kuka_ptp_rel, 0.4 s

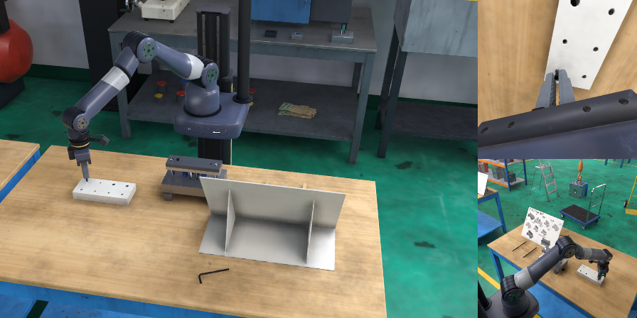R joints 30 62 52 0 66 -151, 582 -300 884, -1 0 -100, 86 51 0, 8. Torso joints 523. Base. Camera 1956 489 1969, -82 -14 -56, -18 98 2

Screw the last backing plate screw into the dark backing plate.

PTP_REL {A1 -0.36, A2 -6.27, A3 -2.11, A4 -0.02, A5 8.39, A6 -0.14}
GRIP(0.0)
